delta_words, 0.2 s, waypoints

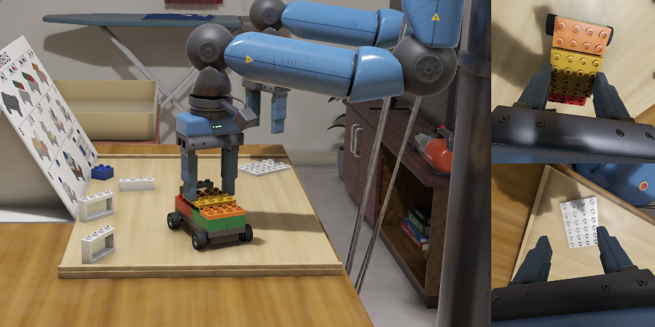R 49 378 1639, 0 100 0, 66 0 -75, 62. L -48 393 1236, 0 100 0, -88 0 -47, 56. Base. Camera 482, 1 27 96, 100 -2 0

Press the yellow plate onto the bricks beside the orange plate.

R right 0 L down 1 close 11 B500500500
